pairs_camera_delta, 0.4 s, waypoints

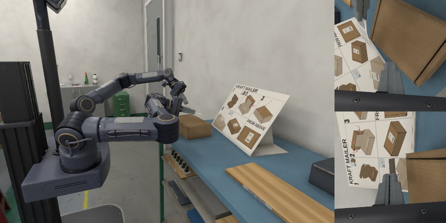R 136 0 1004, 96 23 16, -25 95 16, 0. L 112 -57 1142, 47 81 -34, -46 56 69, 0. Base. Camera 406, 0 -96 -26

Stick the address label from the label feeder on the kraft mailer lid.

R: position x=-38 y=-16 z=+61 rotation rx=-0.1 ry=+0.0 rz=+0.1 grip=-1 | L: position x=+0 y=+0 z=+1 | base forward=+0 left=+0 turn_left=+0.0
